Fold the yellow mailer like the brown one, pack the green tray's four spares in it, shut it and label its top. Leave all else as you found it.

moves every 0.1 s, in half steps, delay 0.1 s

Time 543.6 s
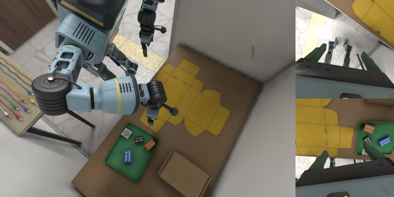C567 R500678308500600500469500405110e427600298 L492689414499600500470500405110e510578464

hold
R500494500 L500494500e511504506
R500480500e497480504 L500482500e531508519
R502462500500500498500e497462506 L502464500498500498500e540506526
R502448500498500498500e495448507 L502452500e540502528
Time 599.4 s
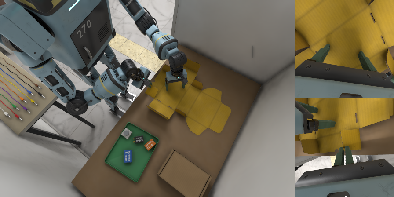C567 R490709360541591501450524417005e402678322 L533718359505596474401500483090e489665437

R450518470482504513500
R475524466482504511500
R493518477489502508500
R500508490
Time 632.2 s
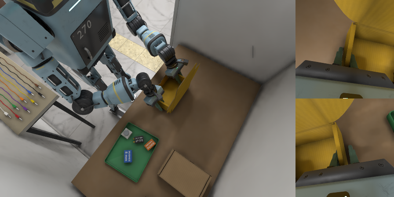C567 R513712327546582466440500420024e415673321 L543714369546582466440500420018e474679450

R493418493506496501500e507480471 L500508502
R474426482510492502519 L500508500500500500503
R456446455506486503500 L500506500
R440466430499480506524 L500506498
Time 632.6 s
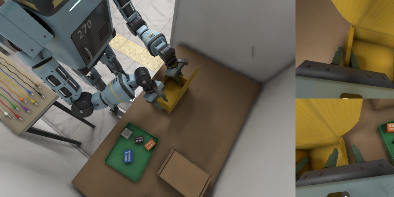C567 R511694324547583471444503417056e413669312 L543714369546582466440500420021e474679450

R432476419495480507500 L498504498
R432480417495480507508 L498504498500500500503
R436494415498476510500 L500502498
R436512413502472512500 L500496498
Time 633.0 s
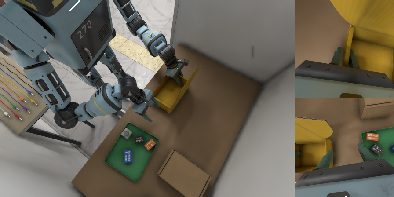C567 R497688306548584475457498410078e397663298 L543713368546582466440500420024e474679450

R437520411506470515500 L501466496
R437524411505470517500 L503434496500500502508
R439522412505472517500 L501416504499504508500
R436526413507472517500 L501416518498508514507
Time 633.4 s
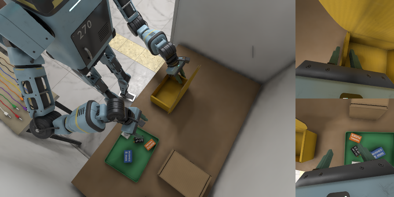C567 R483691287542590488479497402078e383653287 L543703368545582465440499420032e477677448

R438530414506472515500 L512420540500514514500
R442538416504474513500 L525430561502520510506
R449552421503480509500 L532436570502522510500
R456560431499484504500 L530440565503522509500
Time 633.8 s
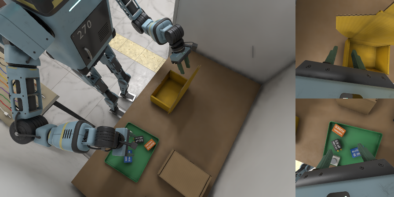C567 R471697269535594499498500400078e376647283 L547686377534585460432494427045e487673453

R472544457 L518462541501514506500
R490518484500498500500
R498504498500500500500
hold
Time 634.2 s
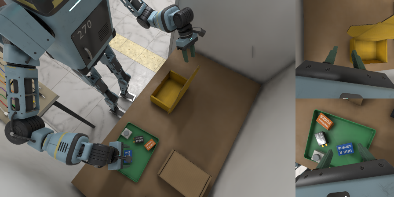C567 R466704261534594501504500400078e374647284 L550679384528587458426491433045e491670456

R500504502500500500497
R497522504
R495542505500500500497
R495552505
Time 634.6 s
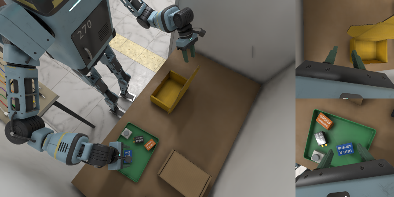C567 R466707261534594501504500400072e374648284 L550679384528587458426491433045e491670456

R498546502 L500502500
R500528500
hold
hold
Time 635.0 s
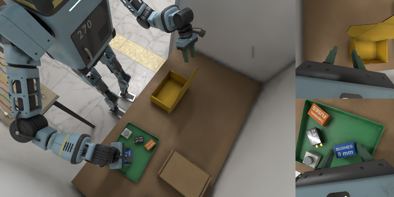C567 R466715262534594501504500400072e375651286 L550679384528587458426491433045e491670456

R498502500500500500497
R498502500500500500496
R500502500500500500497
R500500502
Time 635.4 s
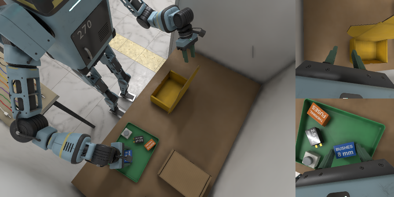C567 R465715262534594501504500400066e375651286 L550679384528587458426491433045e491670456

R500500502500500500497
hold
R500502500500500500497
hold
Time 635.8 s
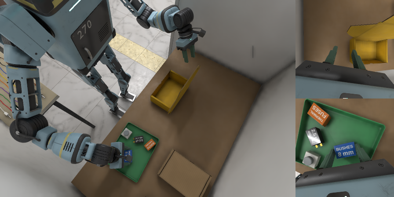C567 R465715262535594501504500400060e374651286 L550679384528587458426491433045e491670456

R500502500500500502497
hold
hold
hold
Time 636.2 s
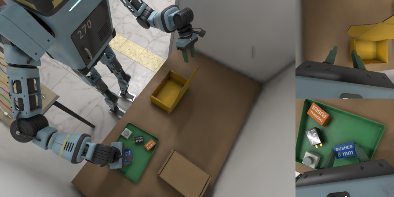C567 R465715262534594501504500400059e375651286 L550679384528587458426491433045e491670456

R500464500
R501430504500502498500
R517412521497506493500
R531422547493510491500
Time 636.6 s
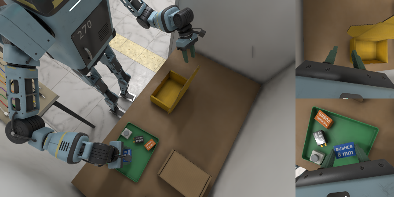C567 R467703264536593500502499400059e373647284 L550679384528587458426491433045e491670456

R547438564492514489500
R555458575492518485500
R560478582494524485500
R562488582498530488500
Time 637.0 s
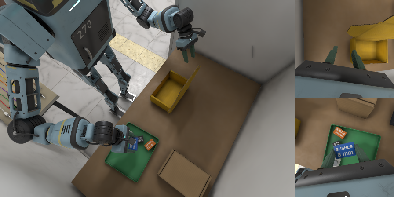C567 R478693279544589489488493401059e377651286 L550679384528587459426491433045e491670456

R563494580500534490500
R563498580500536490500
R560500582502536490500
R560500582502534490500
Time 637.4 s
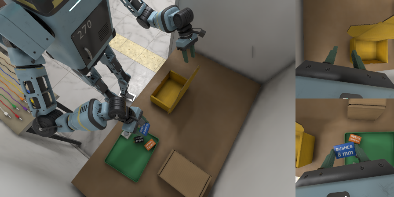C567 R491692296546586477462495408059e392663296 L550679384528587459426491433045e491670456

R563498580501528492500e580532557
R563500580501522494500e580522557
R564500583501514496500e582516559
R566502585500508498500e580510561
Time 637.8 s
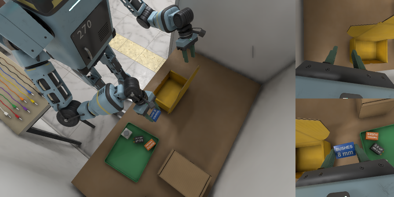C567 R504692314545584470447498415059e409668309 L550679384528587459426491433045e490670456

R568500583502506498500e580504561
R568498581502506498500e577496562
R568504583504506503500e577488566
R568504581505506505500
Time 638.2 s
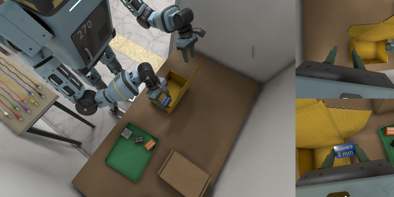C567 R519692332543584469443499418059e426668322 L550679384528587459426491433045e491670456

R567508581509504509500
R563510576510502512500
R558512570513502518500
R550516558517500523500
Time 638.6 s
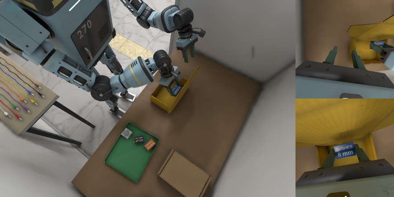C567 R533695348534590474440499420059e442660338 L550679384528587459426491433045e490670456

R529512537514500516500
hold
hold
hold
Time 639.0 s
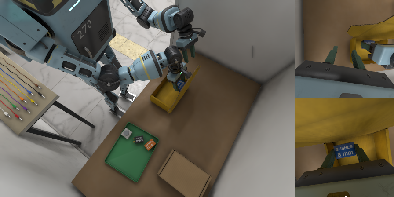C567 R536696353527594479440500420059e448655343 L550679384528587459426491433045e490670456

hold
hold
R500498500
R498498502
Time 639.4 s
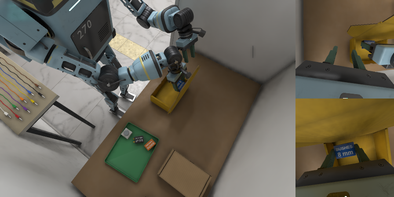C567 R536696353527594479440500420059e448655343 L550679384528587458426491433045e490670456

R498498502
hold
hold
R496528499
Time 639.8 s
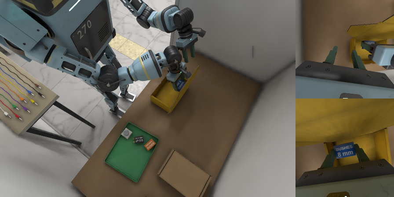C567 R536696353527594479440500420059e448655343 L550679384528587458426491433045e490670456

R494556499
R494574499
R498570500
R500560500
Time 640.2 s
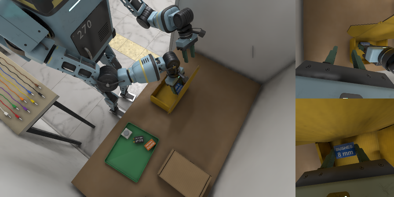C567 R535709353527594479440500420059e445658345 L550679384528587459426491433045e490670456

R500546500500498500512
R500524500
hold
hold
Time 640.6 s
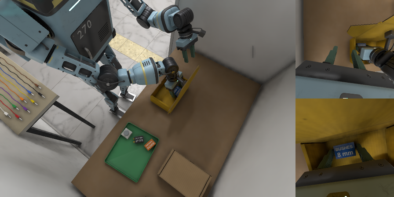C567 R535716353527594480441500419071e445658346 L550679384528587458426491433045e490670456

R500500500
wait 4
R500464500
R500428500e503494478
R495412493499500496500e499496469
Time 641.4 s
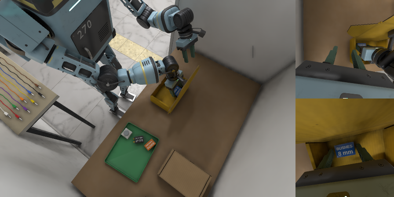C567 R535708353528594480441500419071e445658344 L550679384528587458426491433045e491670456

R484420483495502493500
R467434463488502484500
R450458444483500479500
R436480428485500481500
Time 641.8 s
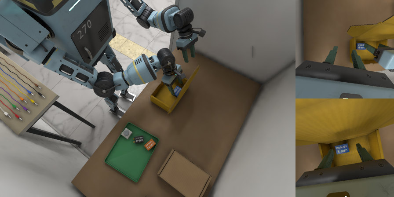C567 R529694346537589473441500419071e438663334 L550679384527587458426491433045e490670456

R433490421490500488500
R432498417495500493500e426524430
R432498419497500495497e424516430
R432498419496500497496
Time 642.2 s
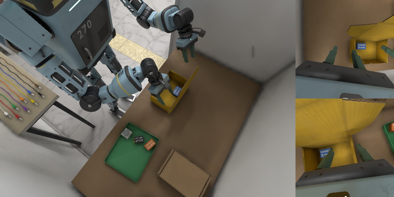C567 R514692328544584468441500419069e421669319 L550679384528587458426491433045e491670456

R432498419
R430502418500498500497
R427502422
R419502433503498507500
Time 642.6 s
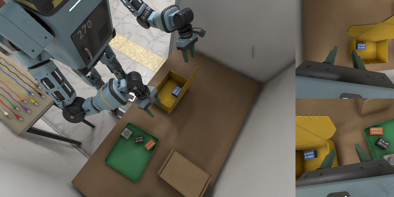C567 R499692311545584468442500419064e404670308 L550679384528587458426491433045e491670456

R411504446505498509500
R406506455506496511500e414478454
R403510459508496513500
R405520457510498516500
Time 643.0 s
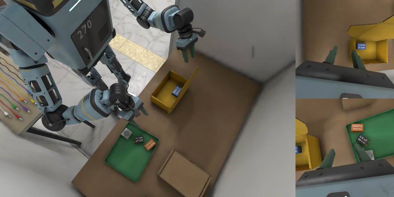C567 R479693300539588473444499417064e385665298 L550679384528587458426491433045e491670456

R410534454512498516500
R428548455510498516500
R448556460508498513500
R471538475505500507500
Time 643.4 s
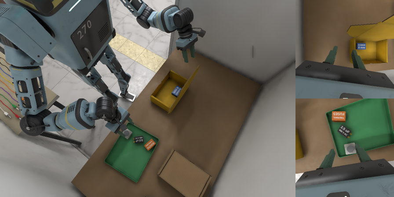C567 R463703291529594480445500416064e371660294 L550679384528587458426491433045e491670456

hold
hold
hold
R504524499
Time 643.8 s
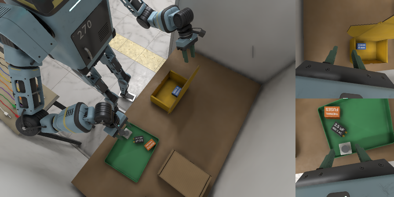C567 R462704290529594481445500416064e370660294 L550679384528587458426491433045e491670456

R509546497500500500497
R506554499
R502546498500500500497
R500528500
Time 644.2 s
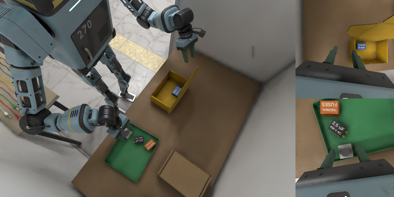C567 R463714290528594481445500416058e371663297 L550679384528587459426491433045e491670456

R500510500
hold
R500500500500500500497
R500498500500500500496
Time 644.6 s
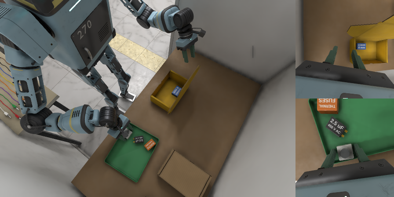C567 R463715290528594481445500416055e371663297 L550679384528587458426491433045e491670456

R500498500500500500497
hold
R500500500500500500497
hold
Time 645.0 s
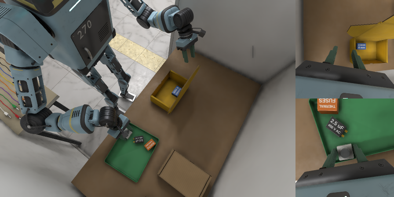C567 R463715290528594481445500416049e371663297 L550679384528587458426491433045e491670456

R500500500500500500497
hold
R500500500500500500497
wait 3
R500464500
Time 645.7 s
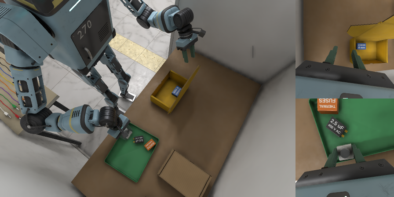C567 R463715290528594481445500416045e371663297 L550679384528587458426491433045e491670456

R504426503
R528412516497500495500
R551422534493502491500
R576438548490502486500
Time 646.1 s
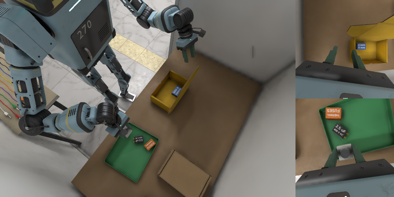C567 R467701292531593480445500416045e376662295 L550679384528587458426491433045e491670456

R589456550488502484500
R598476549488504484500
R600488546490506484500
R595496553494504489500
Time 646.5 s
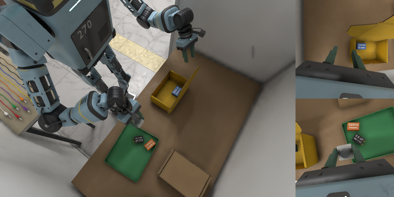C567 R486693302540587471443499418045e395668302 L550679384528587459426491433045e491670456

R585498566495502491500
R571498580e576508548
R563498593e573506552
R558500596e572504558
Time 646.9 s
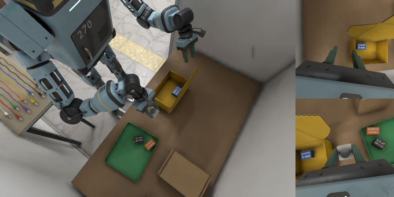C567 R503692317544584468441500419045e412670313 L550679384528587459426491433045e491670456

R556502596500502500500e569502563
R552500595502502502500e569496565
R550504599505500507500e566490569
R547508600509500509500e564484572
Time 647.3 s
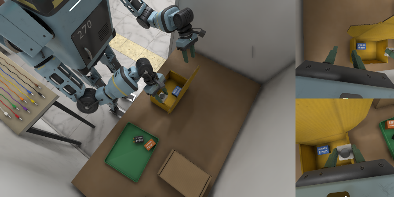C567 R515693338542585468441500420045e427669327 L550679384528587459426491433045e491670456

R546508596510500512500e564478572
R541514587515500519500e562470570
R535518574517500523500
R522508544512500516500
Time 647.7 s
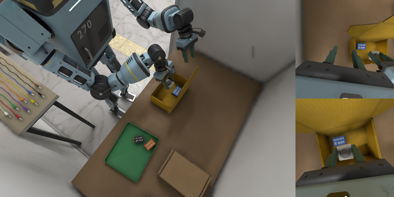C567 R525695358532592476440500420045e440663342 L550679384528587459426491433045e491670456

hold
R498502500
hold
R500504500
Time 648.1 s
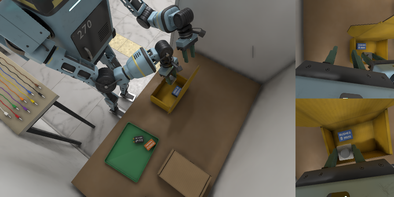C567 R526696362527594479440499420045e442662344 L550679384528587459426491433045e490670456

R498528500
R496554499
R496570499
R498570500
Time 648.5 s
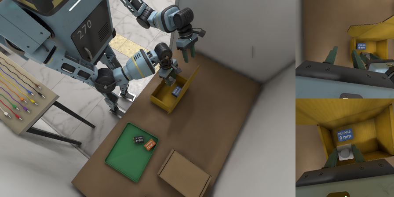C567 R526704362527594479440499420045e440664345 L550679384528587459426491433045e490670456

R500560500
R500544500500498498512
R500522500
R498508500
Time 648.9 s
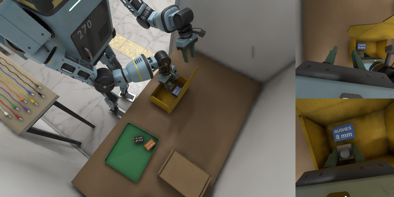C567 R526715362528594480441500419053e438666347 L550679384528587458426491433045e491670456

R500500500
hold
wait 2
R500466500
R500430498
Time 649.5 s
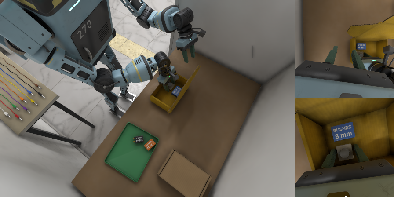C567 R525715362528594480441500419057e438666346 L550679384528587458426491433045e490670456

R499412492498500498500e509488479
R491418482495500495500e503492470
R478434458488500486500
R466454434483500477500
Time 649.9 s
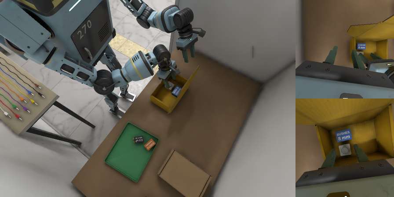C567 R524697359531592477441500419057e437665340 L550679384528587458426491433045e491670456

R458478417487498482500
R457490408492496489500
R456496404493496493500
R454498406493496495497e436506428
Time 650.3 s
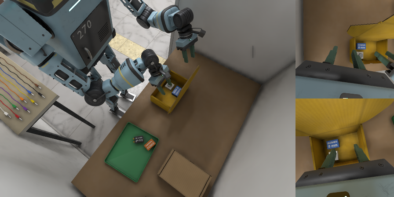C567 R516693341543586470443500418057e424670325 L550679384528587458426491433045e490670456

R454498406496494497496
R451500408498494500500
R451500410498494502500
R451500412498492502497
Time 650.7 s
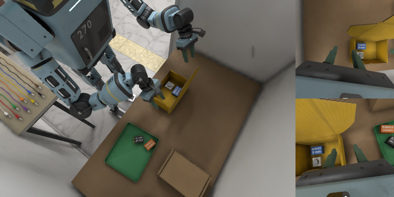C567 R505693321545584470446499416053e410670311 L550679384528587458426491433045e491670456

R456500420500488502500
R460502431499484504500
R471502451499476508500e459472453
R479500468498470510500
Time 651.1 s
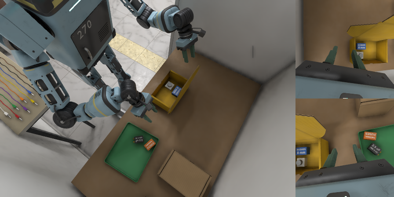C567 R496693305546585474455497411050e398665300 L550679384528587458426491433045e491670456

R483500477500466510500
R481504477500464510500
R475508468500466512500
R466514456502466512500
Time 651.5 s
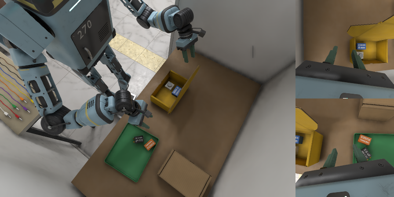C567 R492693299545588485480494402050e392659293 L550679384528587458426491433045e491670456

R458522443506468513500
R449534436508470515500
R447546439508476513500
R455550451506482511500
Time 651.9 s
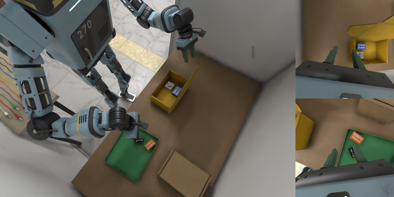C567 R483699287537593499503497400050e384653287 L550679384528587458426491433045e491670456

R474532472503488507500
R491510491
R498500500500500500500
hold
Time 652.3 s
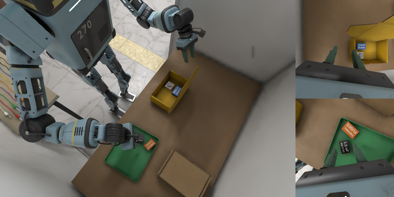C567 R478705282534594503510500401050e382652286 L550679384528587458426491433045e491670456

R500502500500498500500
R500512502500490500500
R499524504500480500497
R499532504500484500500
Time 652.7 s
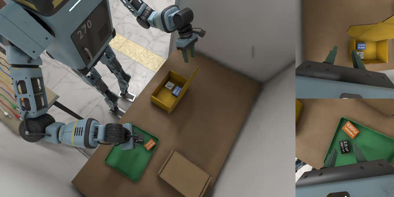C567 R478706282534594505515500401050e382652287 L550679384528587458426491433045e491670456

R500534500500492500497
R500534500
R498534500
R500522502
